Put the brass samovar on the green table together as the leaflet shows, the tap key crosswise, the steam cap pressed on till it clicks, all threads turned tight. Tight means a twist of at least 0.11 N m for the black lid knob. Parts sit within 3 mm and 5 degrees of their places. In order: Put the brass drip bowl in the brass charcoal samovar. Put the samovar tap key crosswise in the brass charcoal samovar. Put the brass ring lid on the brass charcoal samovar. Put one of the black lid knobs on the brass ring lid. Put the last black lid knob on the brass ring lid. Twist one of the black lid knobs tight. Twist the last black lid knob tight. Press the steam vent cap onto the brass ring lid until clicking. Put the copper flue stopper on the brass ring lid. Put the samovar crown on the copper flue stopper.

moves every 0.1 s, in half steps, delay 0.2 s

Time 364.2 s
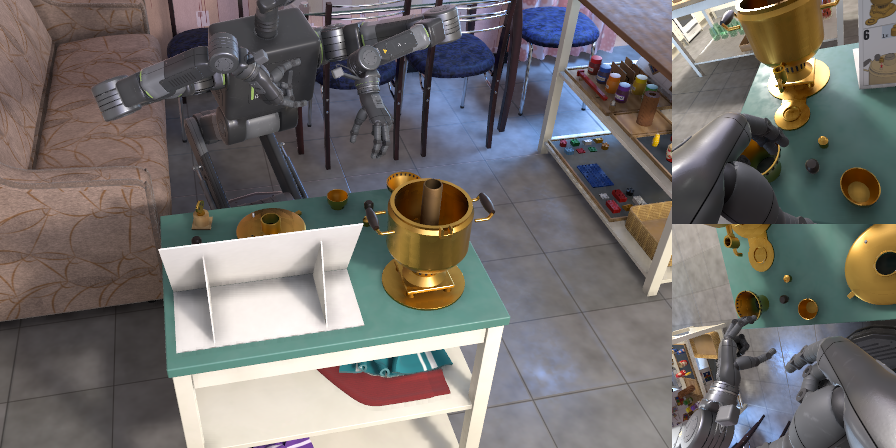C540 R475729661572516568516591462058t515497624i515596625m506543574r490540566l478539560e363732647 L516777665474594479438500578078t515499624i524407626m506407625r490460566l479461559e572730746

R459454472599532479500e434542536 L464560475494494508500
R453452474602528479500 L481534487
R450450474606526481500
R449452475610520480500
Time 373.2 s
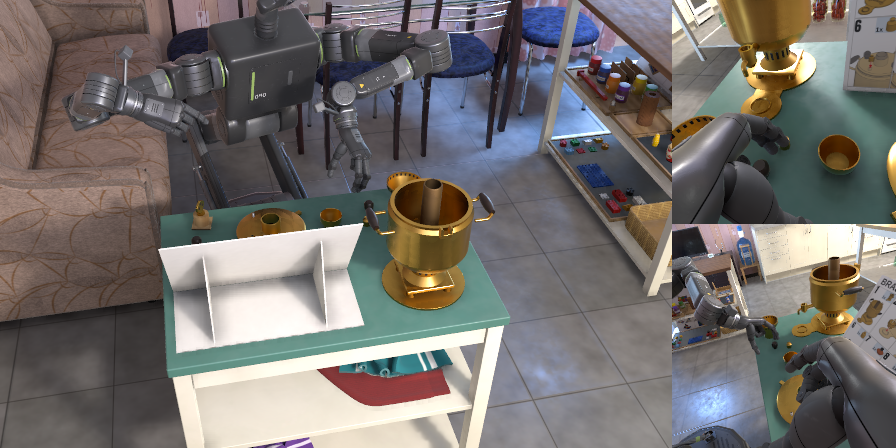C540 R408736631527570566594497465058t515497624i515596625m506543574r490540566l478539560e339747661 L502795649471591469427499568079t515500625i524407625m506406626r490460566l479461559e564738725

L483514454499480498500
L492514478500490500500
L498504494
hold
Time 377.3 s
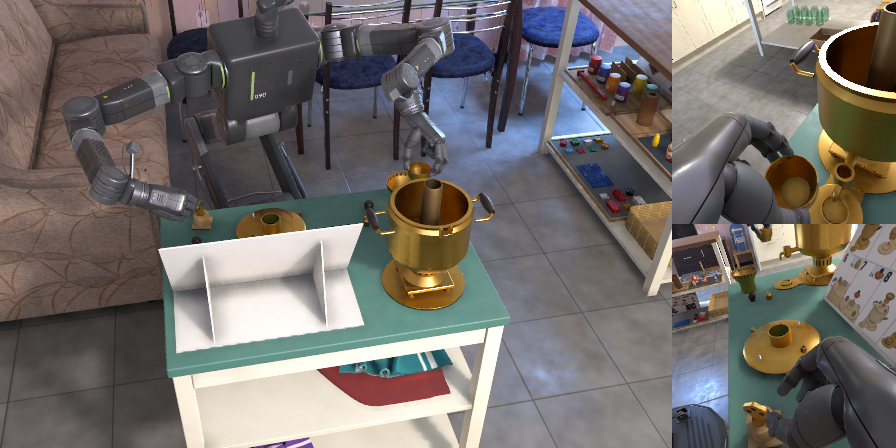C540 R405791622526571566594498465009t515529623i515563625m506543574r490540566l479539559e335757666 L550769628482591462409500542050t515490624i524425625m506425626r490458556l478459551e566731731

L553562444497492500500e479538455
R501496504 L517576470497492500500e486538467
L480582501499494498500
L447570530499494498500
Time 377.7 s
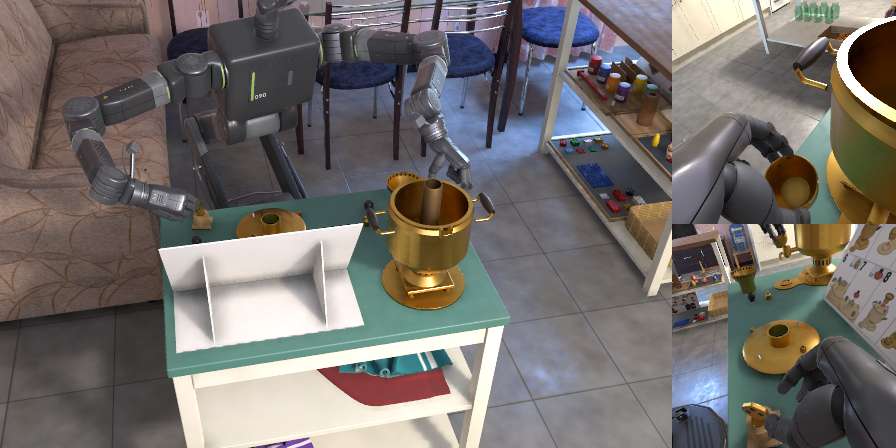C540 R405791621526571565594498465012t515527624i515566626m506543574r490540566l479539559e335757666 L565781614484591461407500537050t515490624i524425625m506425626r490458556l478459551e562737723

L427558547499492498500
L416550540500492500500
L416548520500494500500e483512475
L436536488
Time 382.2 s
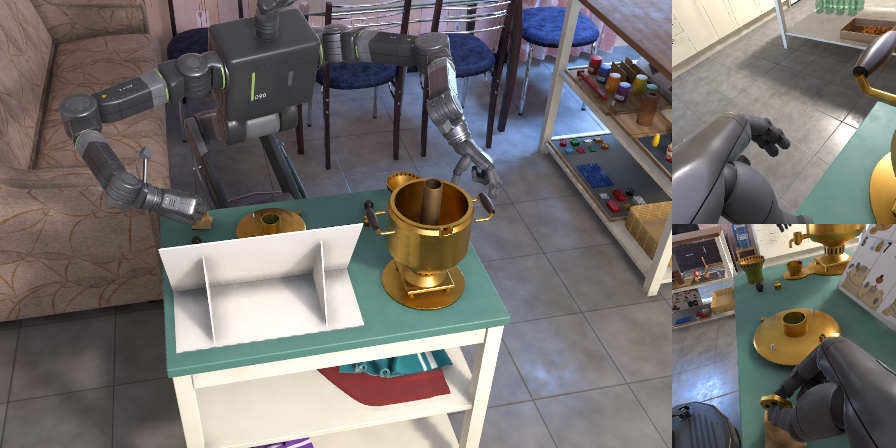C540 R409801630526571566594498466000t515537625i517555626m506543574r490540566l479539559e332758669 L581782619488592463405499531073t515497624i524410625m506410626r490460566l479461559e564740724

hold
Rm500500497r500500497l501501497
Ri501490496m500500497r500500497
Rm500500497r500500497l500500498
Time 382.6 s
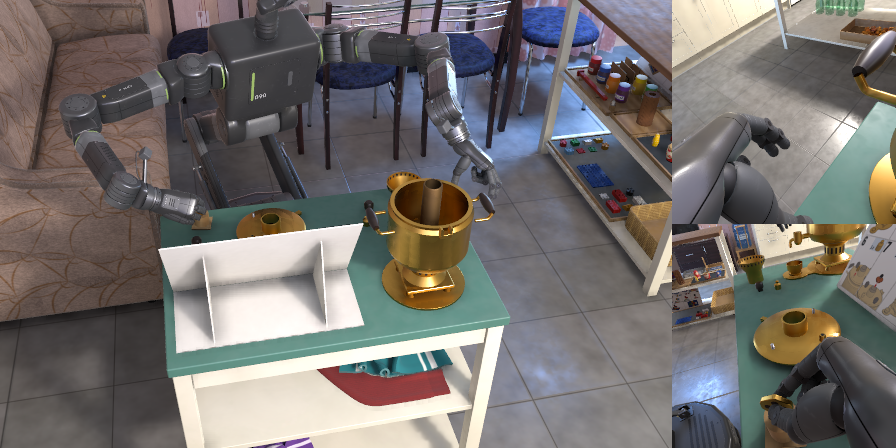C540 R409801630526571566594498466000t515538624i517554626m506543571r490540563l479539557e332758669 L581782618488592463405500530073t515497624i524410625m506410626r490460566l479461559e564740724

R501492502m500500497r500500497l500500498
R503470500
R511444501m500500497r500501497l500501498
R540432496500508500500
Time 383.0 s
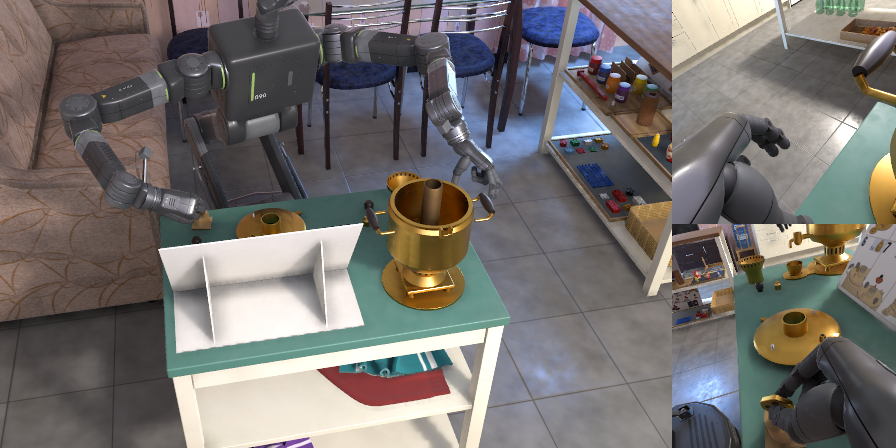C540 R409800630526571566594498466000t515538624i516554626m506544568r490540560l479540554e332758669 L581783618488592463405500530073t515497624i524410625m506410626r490460566l479461559e564740724

R573434492502516499500m500500497l500501498
R596446489502522499500m500501498r500501499e524496470
R604460488500524500500
R608468487499526498500
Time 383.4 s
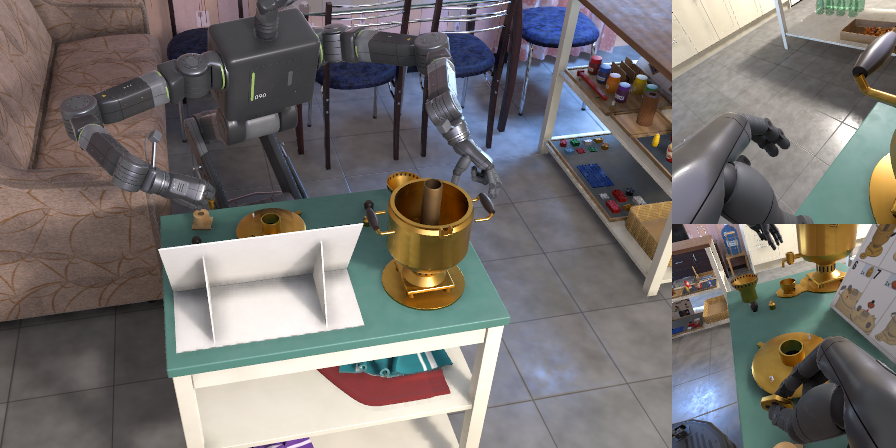C540 R417789629529570565592498460000t515538624i516554626m506544565r490541558l478541552e333757668 L581782619488592463405500530073t515497624i524410625m506410626r490460566l479461559e564740724

R608474487499526498500t502510497m500501499r499501499l500501499
R610476486500526500500
R610474486500526500500
R611474487499526498500e557486453
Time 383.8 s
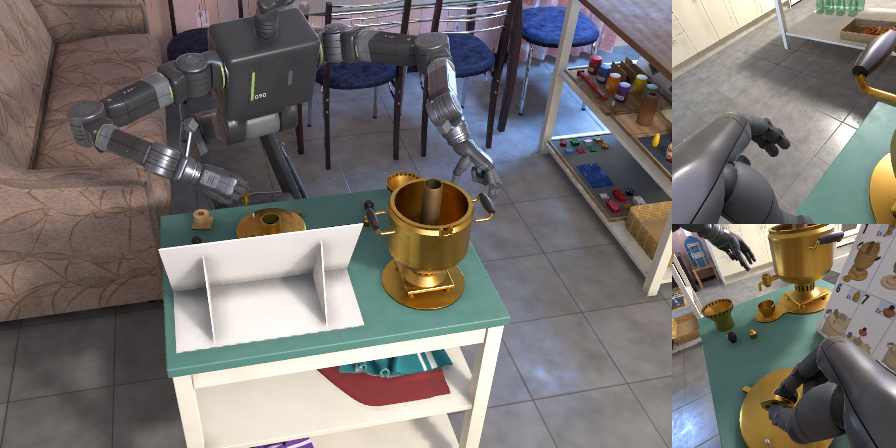C540 R442781625541570558582498444000t515538624i516554626m506545563r490542556l478542551e340757660 L581783618488592463405500530073t515497624i524410625m506410626r490460566l479461559e564740724

R609476488497526500500
R611474487498528501500
R610476486500528500500
R612476486499528498500
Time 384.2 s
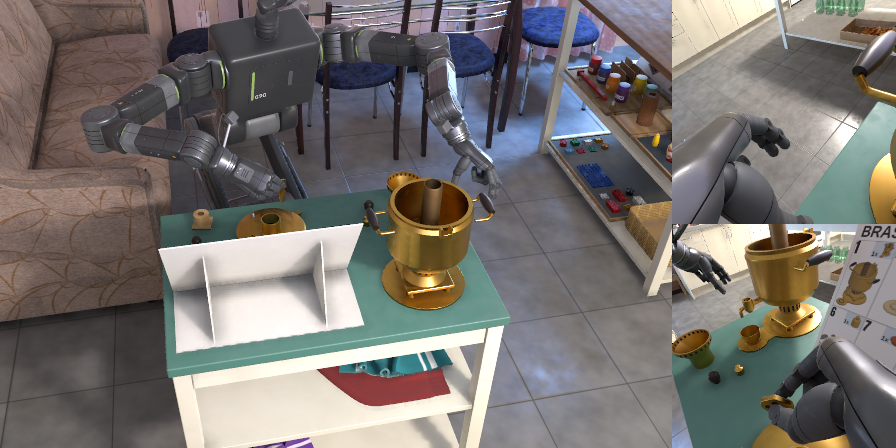C540 R465776621551571549571498430000t515538624i516554626m506546563r490542556l478542551e351755651 L581783618488592463405500530073t515497624i524410625m506410626r490460566l479461559e564740724

R610476486499526498500
R611474487500528500500e597458467
R608474487498528501500e602458474
R608474487497528500500e607464480
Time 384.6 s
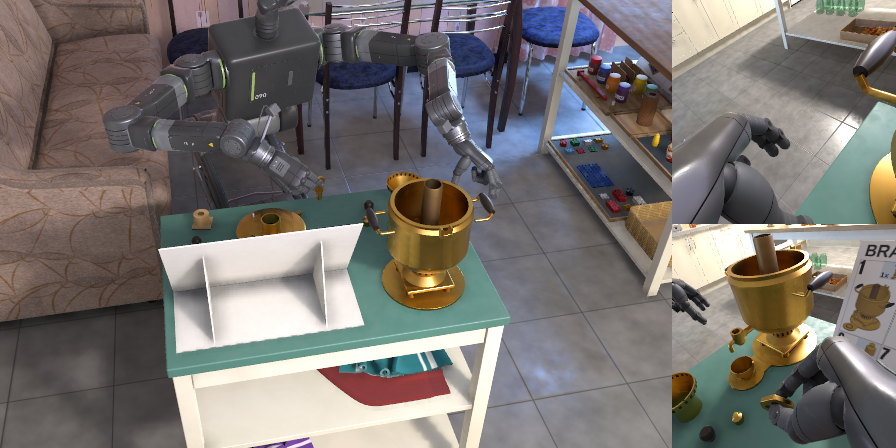C540 R489772618560570539557498418000t515538624i516554626m506546563r490542556l478542551e368749642 L581783618488592463405500530073t515497624i524410625m506410626r490460566l479461559e564739724

R610476486499528498500e611468487
R611478484500528500500
R612480486498526501500
R611488487498526501500 L500498503
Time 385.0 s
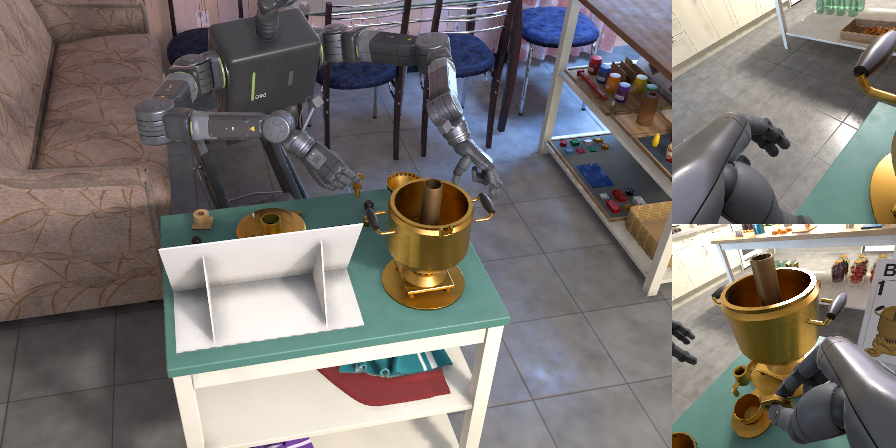C540 R512767614566570528540498409000t515538624i516554626m506546563r490542556l478542551e389741638 L581783618488592463405500530073t515497624i524410625m506410626r490460566l479461559e564739724

R608494487499526498500
R591504491499522498500e610496524
R567512494498516501500
R534508498
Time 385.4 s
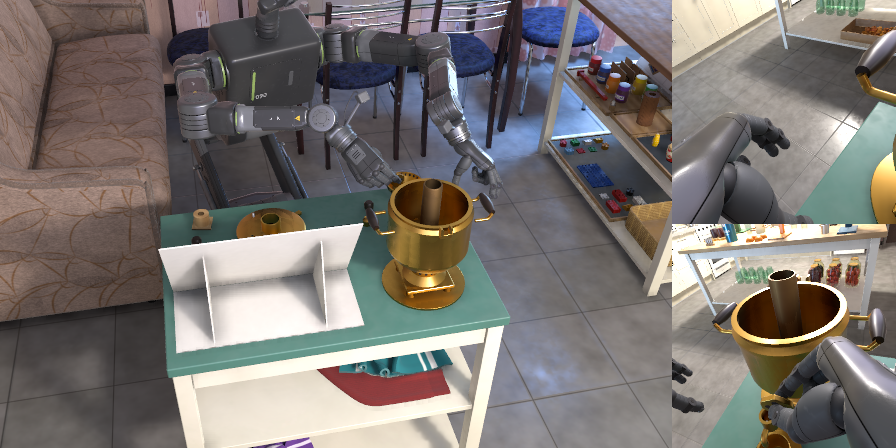C540 R533765611569570517526498403000t515538624i516554626m506546563r490542556l478542551e414738640 L582783619488592463405500530073t515497624i524410625m506410626r490460566l479461559e564739724

R509504498
R496498498
hold
hold
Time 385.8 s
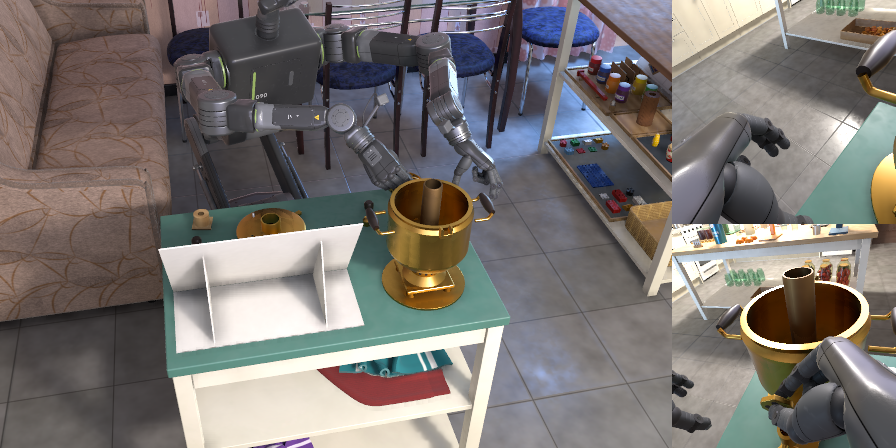C540 R542767610570571512519498402000t515538624i516554626m506546563r490542556l478542551e425738643 L582783619488592463405500530073t515497624i524410625m506410626r490460566l479461559e564739724

hold
R496498501
R494498499
hold
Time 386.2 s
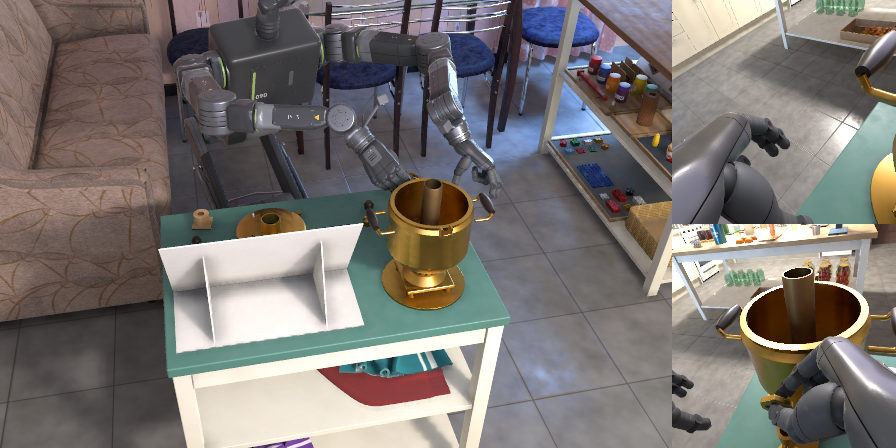C540 R542767610570571512519498402000t515538624i516554626m506546563r490542556l478542551e425738643 L582783619488592463405500530073t515497624i524410625m506410626r490460566l479461559e564739724

hold
hold
R496500501502504499500
R496504501507510499500
R497508503507510499500
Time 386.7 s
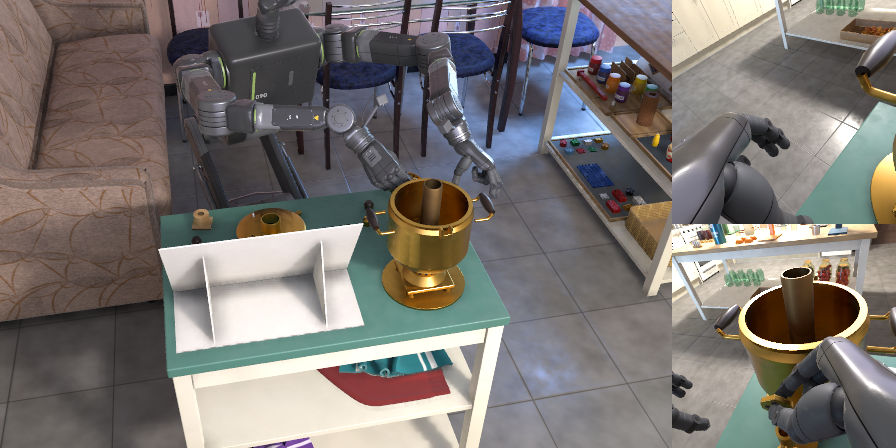C540 R542767610570571512519498402000t515538624i516554626m506546563r490542556l478542551e425738643 L582783619488592463405500530073t515497624i524410625m506410626r490460566l479461559e564739724

R498508501t503510497r500501500
R498510501500502500500
R496508501
R497508503
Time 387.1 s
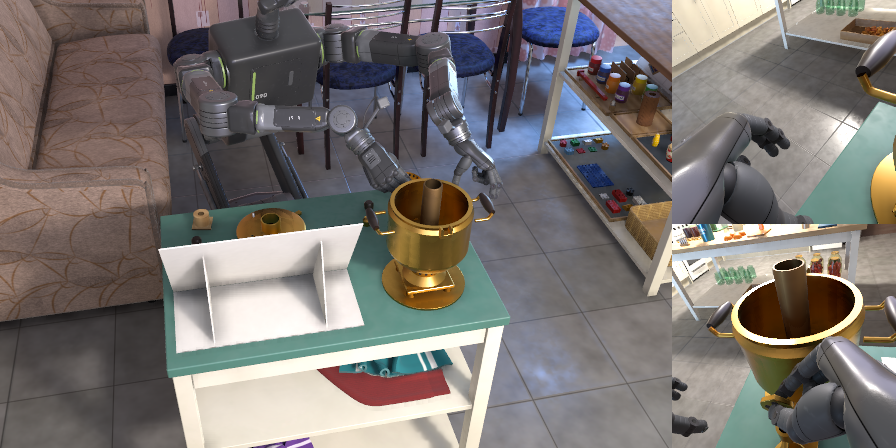C540 R542769610570570511514501401000t515538624i516554626m506546563r490542556l478542551e426739643 L582783619488592463405500530073t515497624i524410625m506410626r490460566l479461559e564739724

R496508501
R498510501
R498508501
R497508503
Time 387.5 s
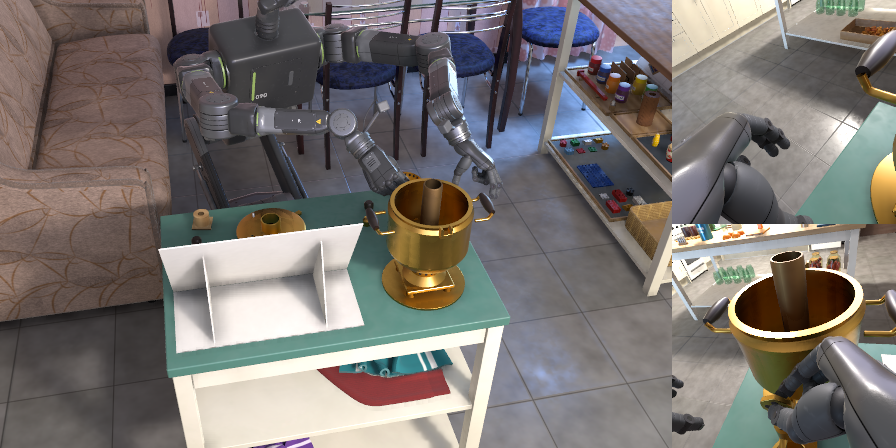C540 R542771610570570510514501401000t515537624i516554625m506546563r490543556l478542551e426740643 L582783619488592463405500530073t515497624i524410625m506410626r490460566l479461559e564739724

R497510503
R496510501
R497508500
R497508500
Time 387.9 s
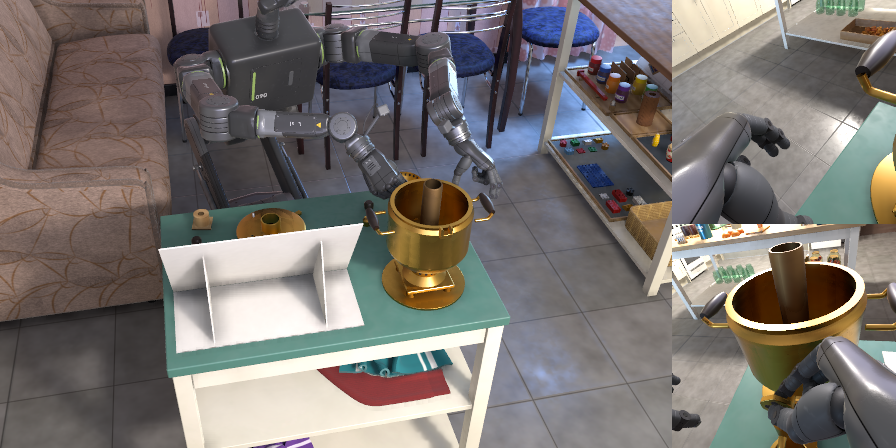C540 R542774610570570511514501401000t515537624i516554626m506546563r490543556l478542551e426742642 L582783619488592463405500530073t515497624i524410625m506410626r490460566l479461559e564739724

R497508503
R497506503
hold
hold
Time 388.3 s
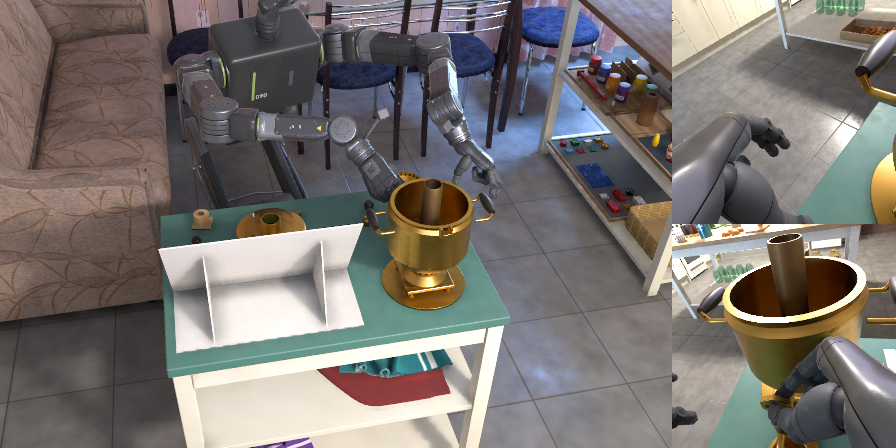C540 R542776610570570511514501401000t515537624i516554626m506546563r490543556l478542551e426743642 L582783619488592463405500530073t515497624i524410625m506410626r490460566l479461559e564739724

hold
hold
Rt502507498i501494498
Rt500502500i500499500
Rt500499500i500501500
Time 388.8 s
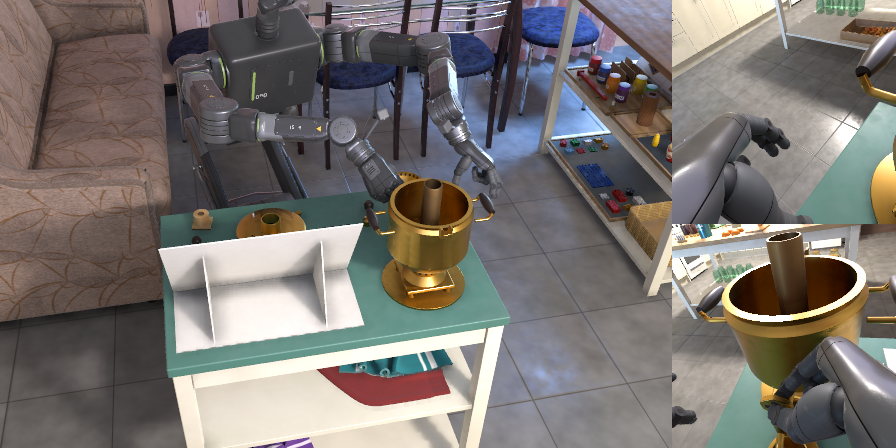C540 R542776610570570511514501401000t516537624i516553625m506546563r490543556l478542551e426743642 L582783619488592463405500530073t515497624i524410625m506410626r490460566l479461559e564739724

Rt500499500i500501500
Rt500498500i500502500
Rt500498500i500503500
Rt500493500i499508500m500500502r500499502l500499501
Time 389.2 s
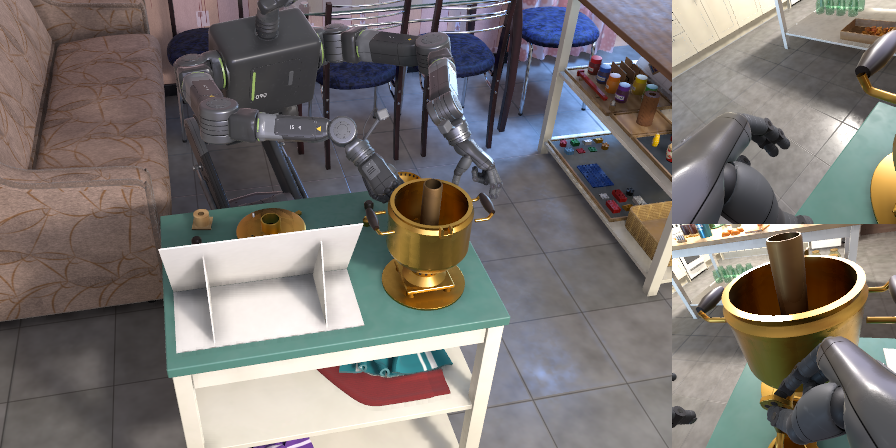C540 R542776610570570511514501401000t515536625i516555626m506546563r490543556l478542551e426743642 L582783619488592463405500530073t515497624i524410625m506410626r490460566l479461559e564739724

Ri499508500m500498507r500500504l501497503
Rt500497500m500499504r500499504l500499504
Rm500499506l500499503
Rm500500505r500497504l501499506
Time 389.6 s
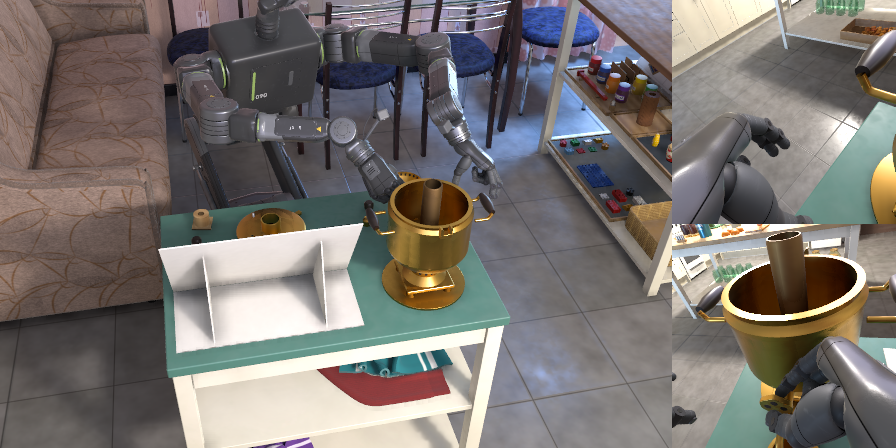C540 R542777610570570511514501401008t515530625i516562626m506545566r490542558l478541552e426743642 L582783619488592463405500530073t515497624i524410625m506410626r490460566l479461559e564739724

Rr500498504
R494490502
R484472500m500500502r500500502
R467456498500498500500r500500502e475474495
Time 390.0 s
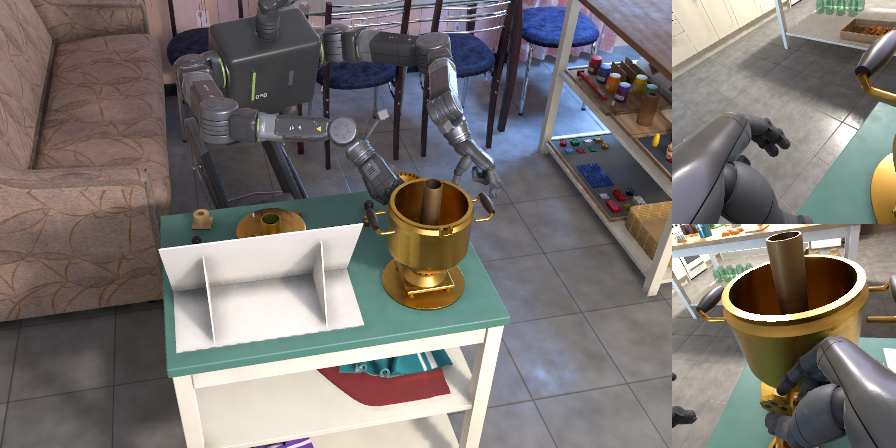C540 R542777610570570511514501401009t515530625i516564626m506544572r490540562l479539557e426743642 L582783619488592463405500530073t515497624i524410625m506410626r490460566l479461559e564739724

R442458498500488503500
R422470502499480506500
R416488501499478506500
R429498504499480506500
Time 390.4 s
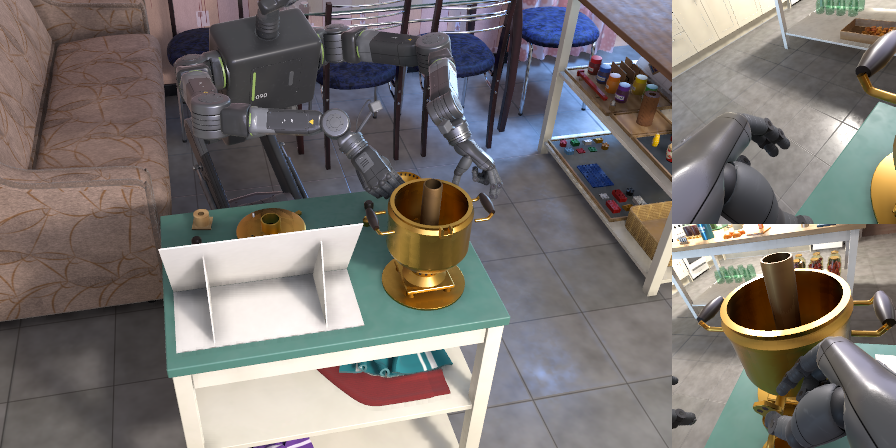C540 R536770610569571513517501401009t515530625i516564626m507544574r490540566l479539559e419739641 L582783619488592463405500530073t515497624i524410625m506410626r490460566l479461559e564739724

R458502503500486503500
hold
R498498501
hold
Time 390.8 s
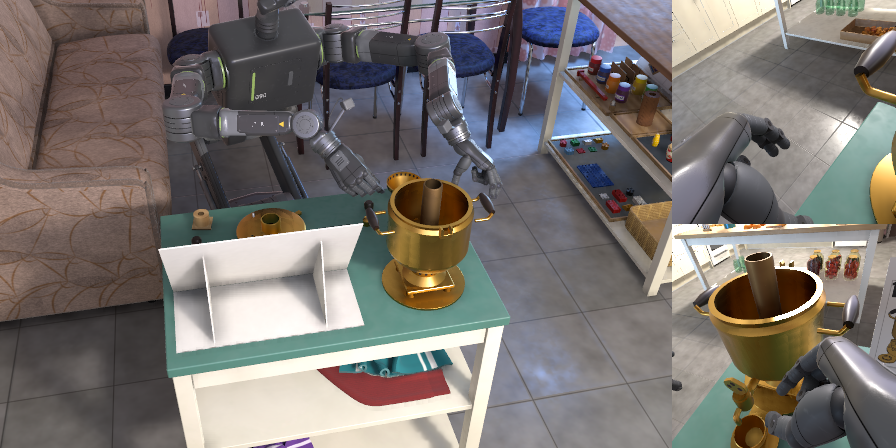C540 R522769610565573520529501404009t515530625i516564626m507544574r490540566l479539559e405740638 L581783619488592463405500530073t515497624i524410625m506410626r490460566l479461559e564740724

Rt500499500i499501500
Rt499493501i500509501m499500506
Rt499480502i500522502m499504524
Rt500468500i506533500m498528544
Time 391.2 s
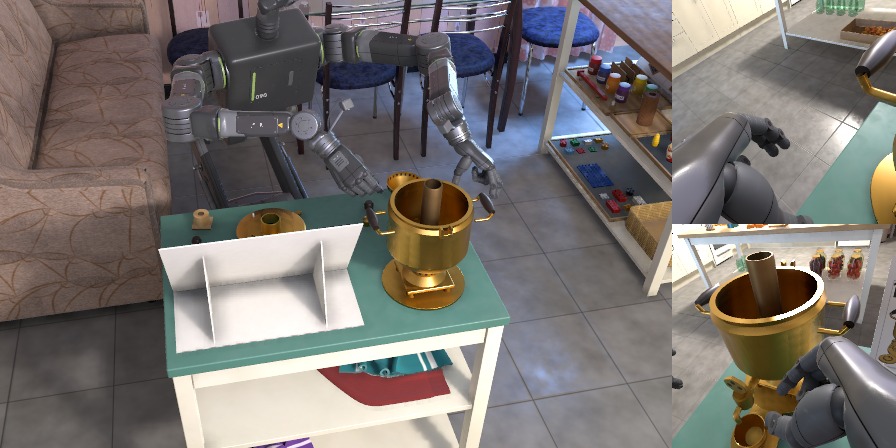C540 R522769610565573521530501405009t515530625i515564626m507544574r490540566l479539559e405740638 L582783619488592463405500530073t515497624i524410625m506410626r490460566l479461559e564740724

Rt501467497i506528497m497559541
Rt501477496i506519496
Ri504509498m503534505
Rt500496499
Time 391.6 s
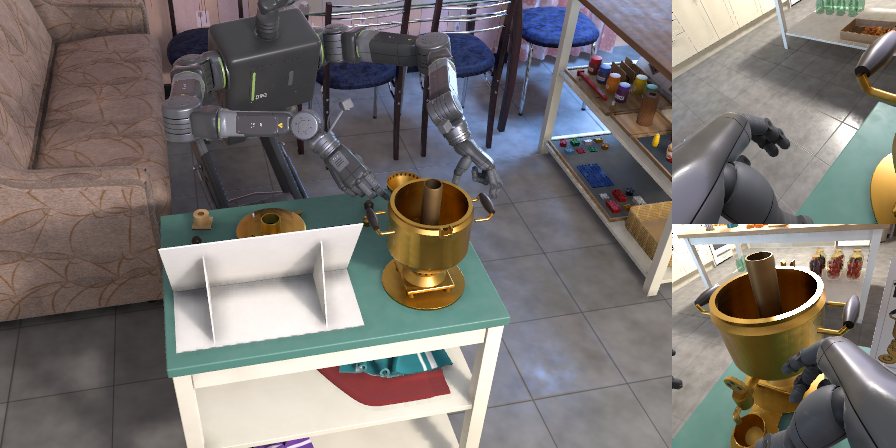C540 R522769610565573521530501405070t515499625i520597626m503572621r490540566l479539559e405740638 L581783619488592463405500530073t515497624i524410625m506410626r490460566l479461559e564740724

hold
hold
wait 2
R467502504500492503500t500509501i500494501m500498499e473498499
R435508506497482505500t500511501i500489501m500492499e441504497
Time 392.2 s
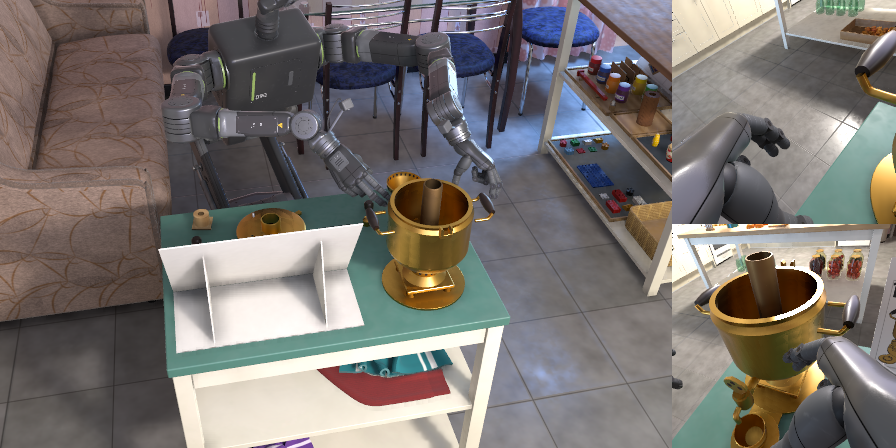C540 R522769610565573521530501405096t515488623i524606624m506606626r490540566l479539559e405740638 L581783619488592463405500530073t515497624i524410625m506410626r490460566l479461559e564739724

R406512505497474505500t500509501i500487501m500488500e418512497
R394518506496468508500t500507500i500495500m501489500
R390516504496466508500i500497500m501494500
R390516507496466508500t500505501m500499500
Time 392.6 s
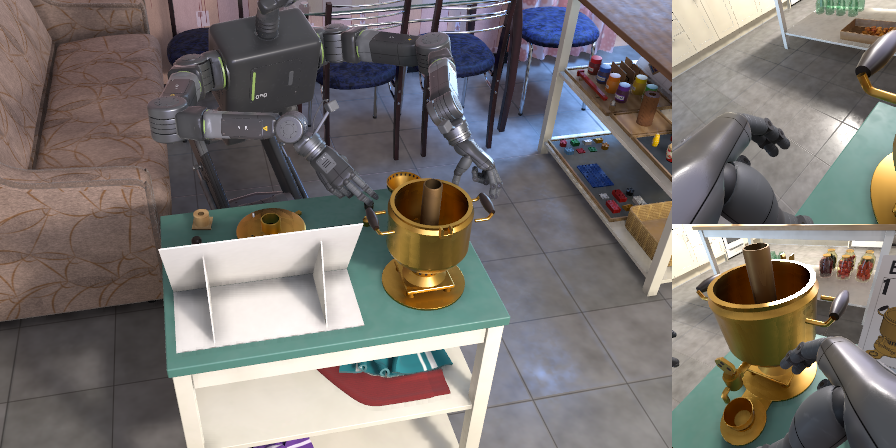C540 R513770611561575525538501407086t515497624i524597625m506600625r490540566l479539559e394740638 L582783619488592463405500530073t515497624i524410625m506410626r490460566l479461559e564740724

R390516507496464508500t500501500m500499500
R390516507495464507500i500499500
R390518507495466507500
R388518508494466508500e435520525
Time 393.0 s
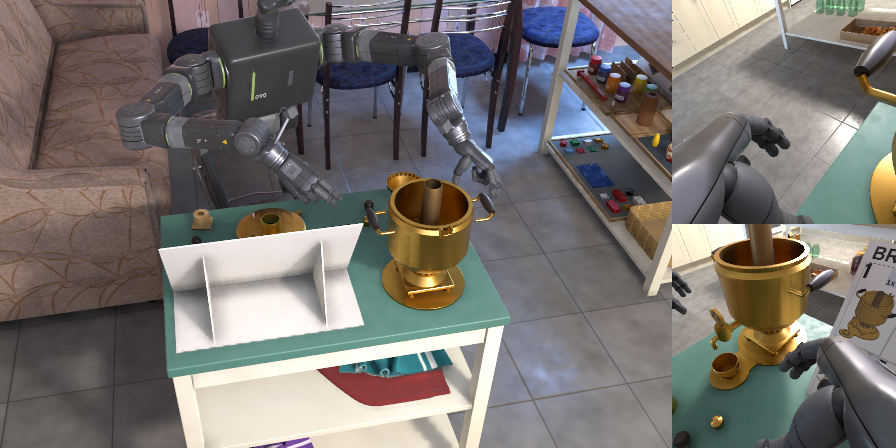C540 R488775613548580537561501420074t515503624i523592625m506592625r490540566l479539559e375746640 L581783619488592463405500530073t515497624i524410625m506410626r490460566l479461559e564739724

R390516510494464508500e443514525
R392514510494466505500e449516526
R391516509494466505500e449516529
R390518510494466505500e453512528
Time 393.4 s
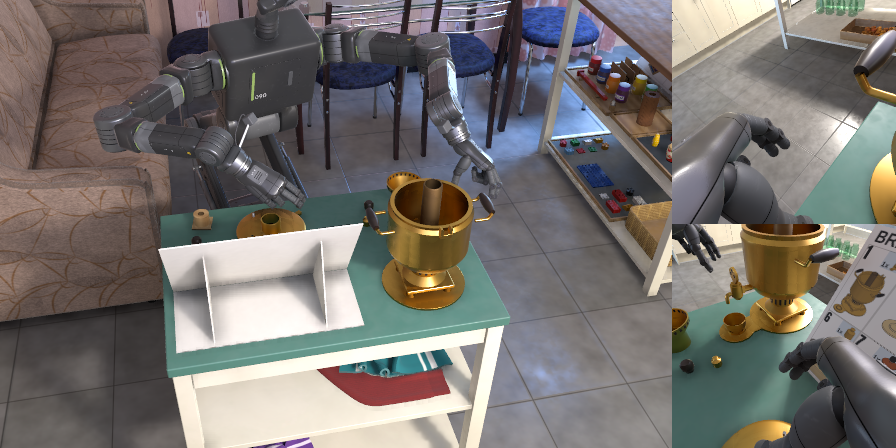C540 R464779614534583543578501437074t516502624i523591625m507591625r490540566l479539559e360751645 L581783619488592463405500530073t515497624i524410625m506410626r490460566l479461559e564740724

R391518509491464505500
R391516509491464505500
R391516509493466503500
R392516510493466503500
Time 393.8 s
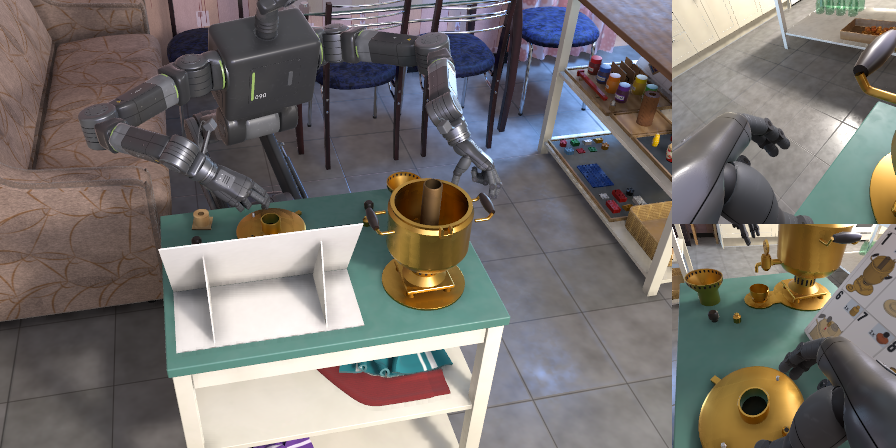C540 R441783616521587545591500458074t516502624i523591625m507591625r490540566l479539559e349754652 L581783618488592463405500530073t515497624i524410625m506410626r490460566l479461559e564740724

R392516510493466503500
R390516510491466502500
R390516510491466502500
R390516510491466502500
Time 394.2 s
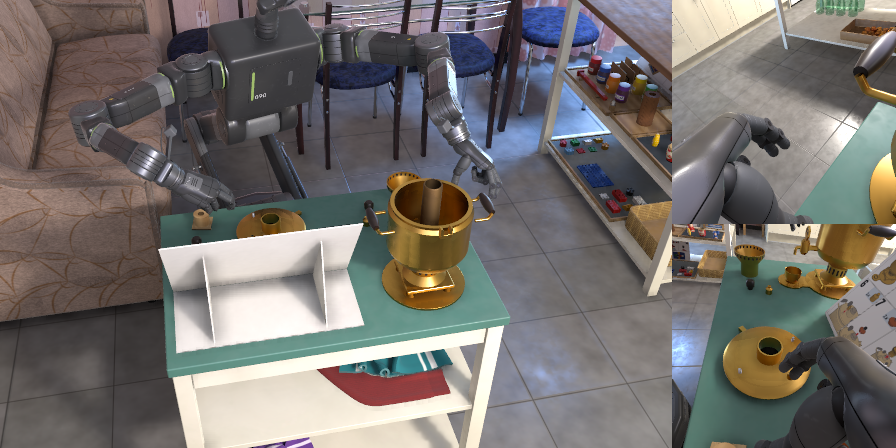C540 R418787618508590543598500481074t516502624i523591625m507591625r490540566l479539559e342755658 L581782619488592463405500530073t515497624i524410625m506410626r490460566l479461559e564740724

R391516512493466501500
R394516512493466501500
R405514510493470501500
R421512508494478499500
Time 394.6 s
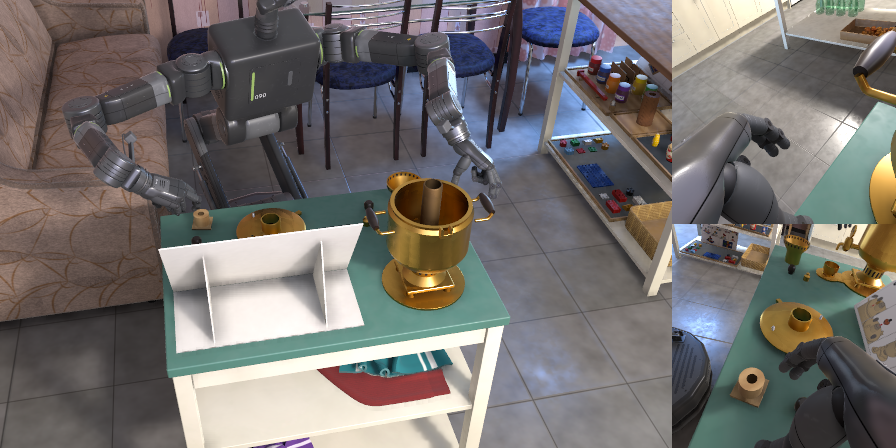C540 R395791619498592538600500504074t516502624i523591625m507591625r490540566l479539559e336755664 L581782618488592463405500530073t515497624i524410625m506410626r490460566l479461559e564740724

R455506505497488500500
R483500504
hold
hold
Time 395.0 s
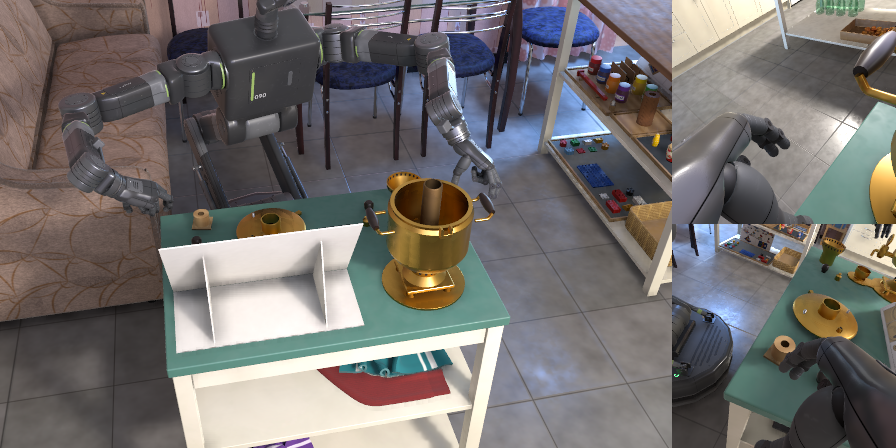C540 R378794620494594534598499520074t516502624i523591625m507591625r490540566l479539559e333755668 L581782618488592463405500530073t515497624i524410625m506410626r490460566l479461559e564740724

hold
hold
R503498503
hold
hold
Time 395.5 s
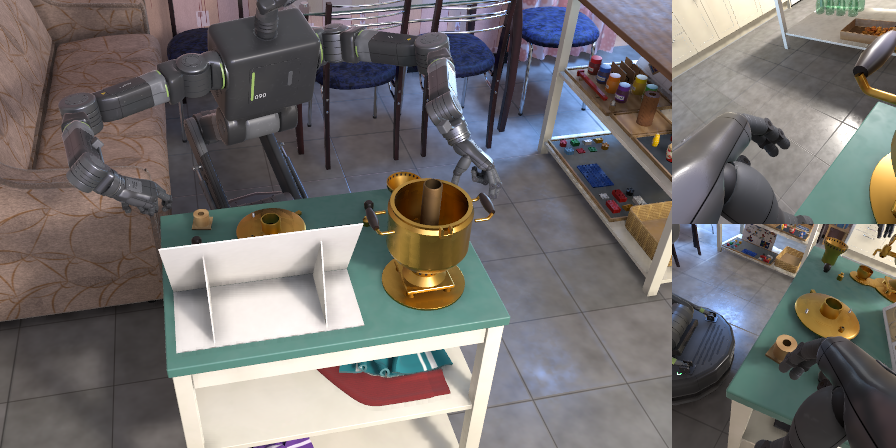C540 R378794620493594534598500521074t516502624i523591625m507591625r490540566l479539559e333755668 L581783618488592463405500530073t515497624i524410625m506410626r490460566l479461559e564740724

hold
B501502500
B505509500
B511519500
B516530500
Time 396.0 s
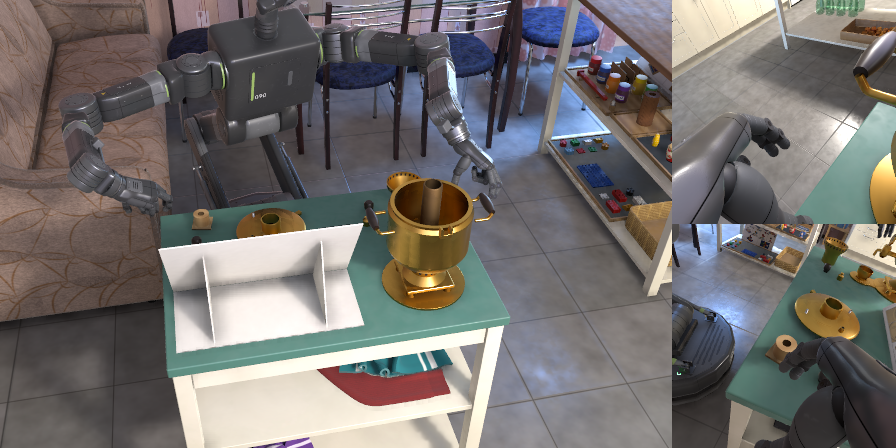C540 R379794621493594534598500521074t516502624i523591625m507591625r490540566l479539559e333755668 L581782618488592463405500530073t515497624i524410625m506410626r490460566l479461559e564740724

B521540500
B525547500
B529552500
B531557500
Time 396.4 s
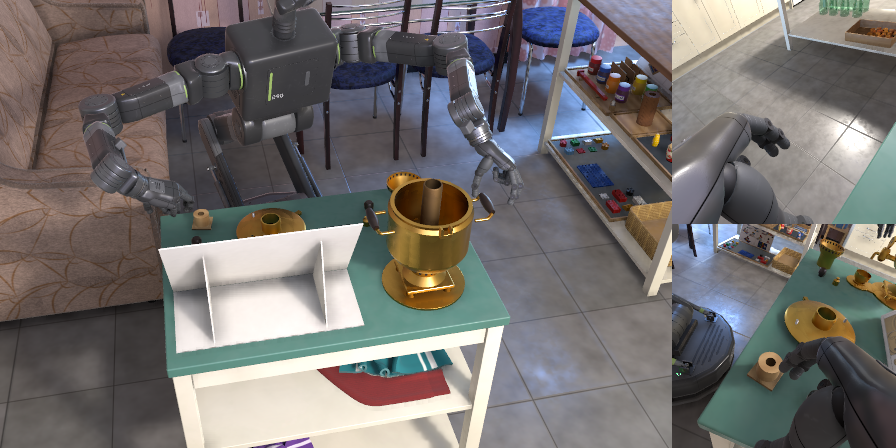C540 R395794620493594534598500521074t516502624i523591625m507591625r490540566l479539559e347755667 L598783618488592463405500530073t515497624i524410625m506410626r490460566l479461559e577740724

B532559500
B532559501
B531557501
B530554500
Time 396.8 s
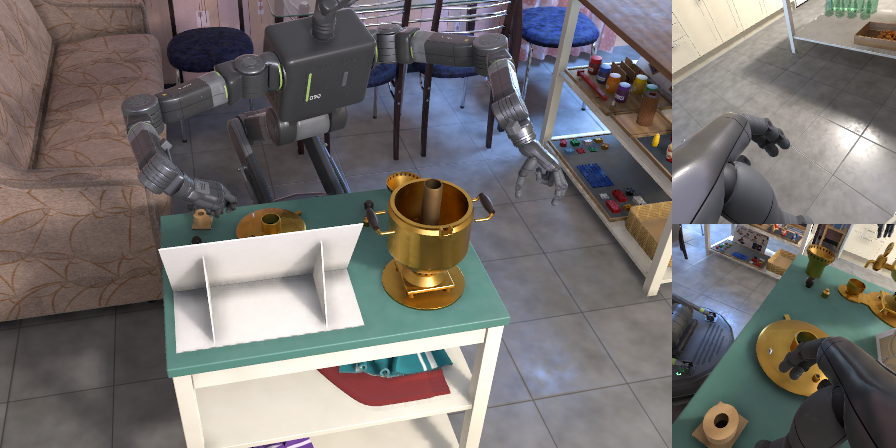C540 R422794619493594534598500521074t516502624i523591625m507591625r490540566l479539559e373755667 L625783617488592463405500530073t515497624i524410625m506410626r490460566l479461559e604740723

B527549500
B522541500
B517532500
B513524500
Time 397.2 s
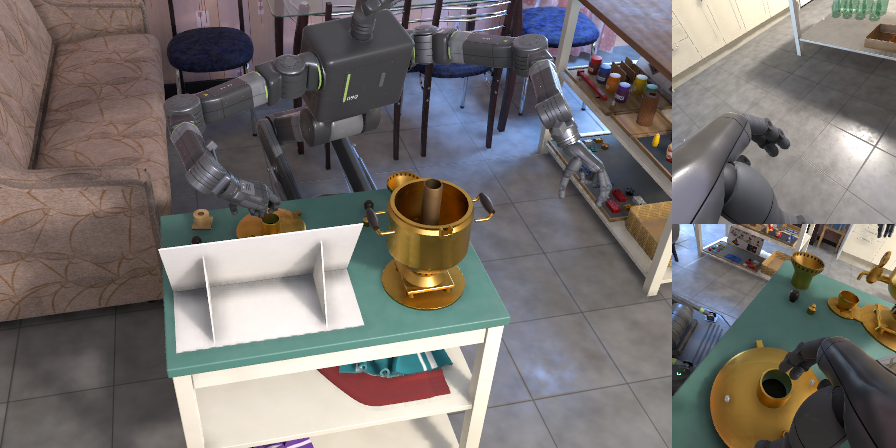C540 R445794619493594534598500521074t516502624i523591625m507591625r490540566l479539559e399755666 L648783617488592463405500530073t515497624i524410625m506410626r490460566l479461559e630740723

B508514500
hold
R497500500500500500500
hold
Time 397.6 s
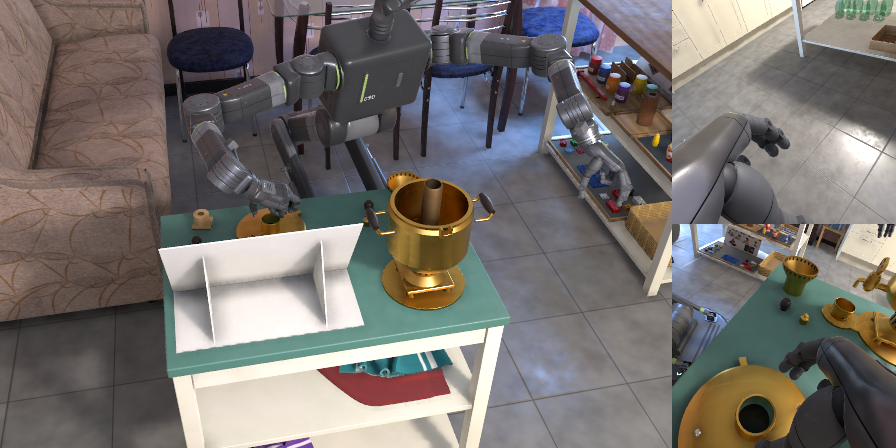C540 R458794619493594534598500521074t516502624i523591625m507591625r490540566l479539559e411755666 L661783617488592463405499530073t515497624i524410625m506410626r490460566l479461559e643739723

hold
hold
hold
hold
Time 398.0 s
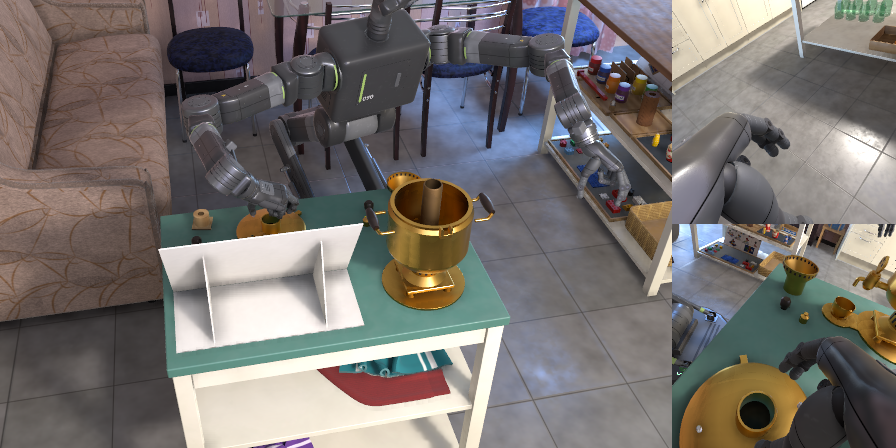C540 R457794618493594534598500521074t516502624i523591625m507591625r490540566l479539559e412755666 L659782617488592463405500530073t515497624i524410625m506410626r490460566l479461559e642740722

hold
R499516508
R497536515
R495548519
